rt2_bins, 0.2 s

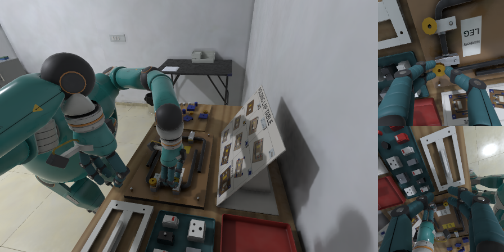R 406 -345 238, 0 0 -100, -97 25 0, 26, tips 0 -22 145, 12 21 147, -12 20 147. L 506 -192 84, -1 1 -100, 25 97 0, 15, tips 0 15 145, 12 -18 147, -12 -17 146. Base. Camera 647 -591 563, -18 82 -55, 98 19 -4

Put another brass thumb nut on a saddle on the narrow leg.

0 128 128 128 128 128 128 203 128 128 128 128 128 128 128 128 128 128 127 127 128 128 128 254 128 128 128 128 128 128 128 128 128 128 128 128
